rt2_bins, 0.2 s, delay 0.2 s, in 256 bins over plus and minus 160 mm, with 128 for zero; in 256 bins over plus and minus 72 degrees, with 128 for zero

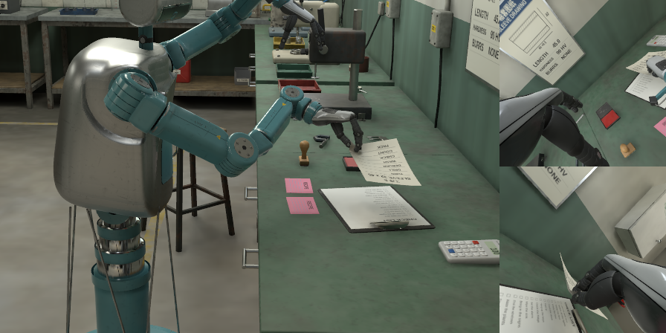R 666 -45 154, 49 -25 -84, 74 -39 55, 0, tips 16 38 125, 22 49 125, 5 48 125. L 525 255 381, 0 0 -100, -100 0 0, 96, tips 15 12 123, 21 -106 124, 4 -106 125. Camera 374 -1931 705, 0 95 -31, 100 0 2

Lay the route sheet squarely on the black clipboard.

0 126 129 104 125 122 128 255 128 128 128 128 128 128 128 128 128 128 128 128 128 128 128 0 128 128 128 128 128 128 128 128 128
